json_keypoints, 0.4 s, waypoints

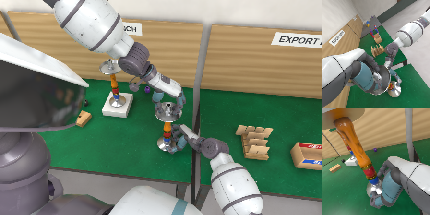R 603 -26 21, -28 72 -64, 93 36 1, 37, tips 22 19 142, 22 98 144, 9 54 93. L 598 -22 248, 0 0 -100, -42 91 0, 33, tips 22 -31 153, 33 -85 155, 9 -84 154. Base. Camera 56 -215 865, 64 26 -73, 39 -92 1
{"right": {"points": [636.6, -112.4, 97.7, 576.9, -36.2, 21.2, 630.1, -15.5, 21.6], "thumb": [22.5, 18.6, 142.4], "index": [22.4, 98.2, 144.1], "middle": [8.8, 54.1, 92.6]}, "left": {"points": [597.8, -21.9, 368.1, 586.7, 1.7, 248.0, 609.2, -46.4, 248.2], "thumb": [21.6, -31.1, 153.3], "index": [33.4, -84.8, 154.8], "middle": [9.1, -84.4, 154.2]}, "base": [0.0, 0.0, 0.000]}

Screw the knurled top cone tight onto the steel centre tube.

{"right": {"points": [636.5, -111.2, 89.1, 576.1, -35.8, 12.6, 628.3, -15.3, 12.2], "thumb": [18.4, 19.7, 142.3], "index": [21.4, 97.2, 144.1], "middle": [8.8, 54.1, 92.3]}, "left": {"points": [599.6, -22.4, 368.1, 582.2, -2.9, 247.9, 616.7, -43.7, 248.2], "thumb": [21.4, -30.8, 153.5], "index": [33.9, -85.3, 154.1], "middle": [9.2, -84.3, 154.2]}, "base": [0.0, -0.1, 0.000]}
